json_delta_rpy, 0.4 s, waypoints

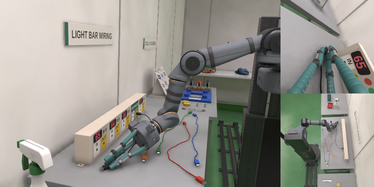R 444 -609 22, 75 -53 -40, 32 -23 92, 20. Base. Camera 1197 -297 442, -94 -27 -21, -28 96 4

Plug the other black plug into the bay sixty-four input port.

{"arm": {"position": {"x": -7.0, "y": 0.1, "z": 43.6}, "rotation": {"roll": 0.0, "pitch": 0.0, "yaw": -2.3}, "grip": 0.07}, "base": {"forward": -0.1, "left": 0.0, "turn_left": 0.0}}
